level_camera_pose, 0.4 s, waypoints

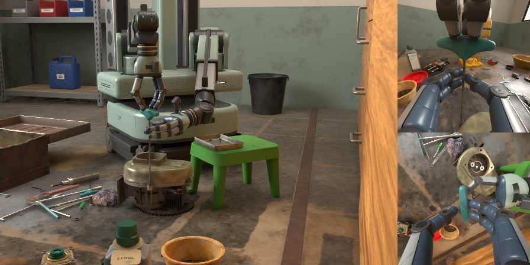R -150 227 1451, 0 100 0, 75 0 66, 20, tips 0 -19 145, 12 18 147, -12 18 147. L -146 309 1456, -67 11 -74, -74 0 67, 0, tips 0 9 146, 12 -8 147, -12 -9 147. Camera 585, 0 21 98, 100 0 0
R462557613500600500575500566020t500500500i500500500m500500500 L463577614433511426426500567000t500500500i500500500m500500500

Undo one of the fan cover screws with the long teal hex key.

R462554613500600500599500485024t500498500i500501500m500502500 L463577614433511426426500567001t500494497i500505498m500505498
